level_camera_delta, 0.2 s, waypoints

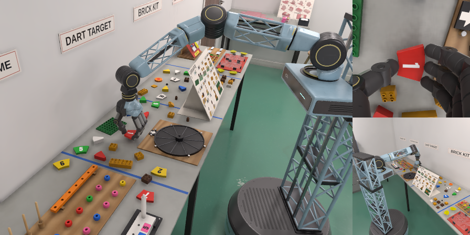R -169 783 1108, 2 100 -1, 97 -2 -26, 40, tips 0 -32 175, 30 29 178, 0 31 178, -30 28 177. Base. Camera 826, 3 53 85, 100 -6 0

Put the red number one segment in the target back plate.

R509472503499522499486t500503500i500500500m500496499r500500500 B500500500
